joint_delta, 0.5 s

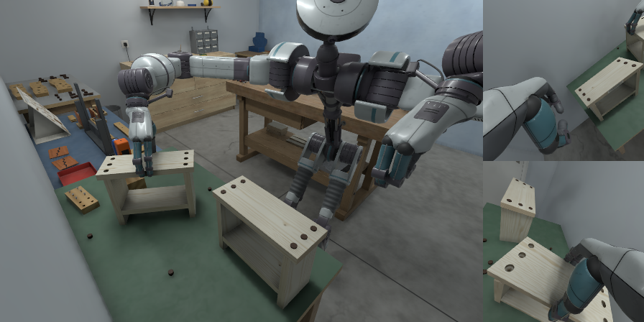R joints 119 69 -86 108 98 -58 -12, 710 -305 220, 1 -1 -100, 67 74 0, 106, tips 21 -4 153, 30 122 154, 6 123 154. L joints 137 84 -84 130 88 -76 33, 564 340 355, 0 0 -100, -97 26 0, 6, tips 24 -39 133, 26 -78 136, 9 -54 93. Torso joints 423. Base. Camera 1047 360 646, -65 -54 -53, -64 77 0

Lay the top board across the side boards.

R499500501500500501500502t500499500i500501500m500501500 L500500500500500500500499t500500500i499500500m500500500 B500500500
